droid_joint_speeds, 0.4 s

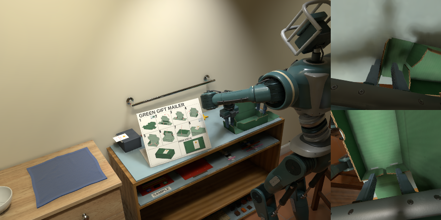R joints 69 34 -92 102 68 -80 -18, 422 -117 834, 3 0 -100, 100 -3 3, 45. L joints 72 41 -99 101 74 -68 61, 427 148 815, 1 -10 -100, -4 -99 10, 26. Torso joints 422. Base. Camera -778 1233 1765, 79 -42 -46, -50 -86 -7

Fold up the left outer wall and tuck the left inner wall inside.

[0.00, 0.00, 0.00, 0.00, 0.00, 0.00, 0.00, 0.58, 0.02, -0.10, -0.04, -0.04, -0.05, -0.12, 0.09, 0.89, 0.000, 0.000, 0.000, 0.000]
